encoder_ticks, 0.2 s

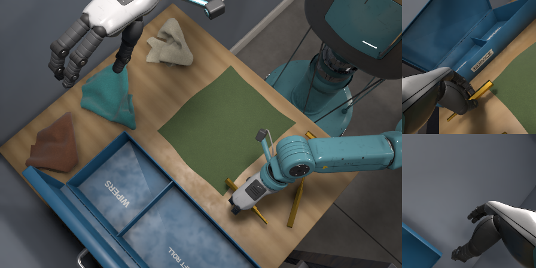R joints 121 26 -92 60 -129 46 -128, 761 -201 1338, 67 0 -74, 74 -1 67, 80, tips 15 -1 124, 21 94 125, 4 95 125. L joints 75 10 -69 56 38 -64 45, 673 76 906, -1 0 -100, -100 5 1, 11, tips 15 -33 124, 22 -59 125, 4 -59 125. Torso joints 311. Base. Camera 821 64 1773, -21 -20 -96, -70 72 1
3421,2346,998,2736,575,2570,595,80,15,-1,124,21,94,125,4,95,125,2904,2158,1266,2688,2483,1317,2557,11,15,-33,124,22,-59,125,4,-59,125,311,0,0,2048

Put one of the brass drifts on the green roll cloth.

3421,2347,998,2737,575,2571,596,81,15,-1,124,21,94,125,4,95,125,2899,2135,1259,2743,2450,1262,2623,0,17,-50,118,21,-48,121,4,-53,123,311,0,0,2048
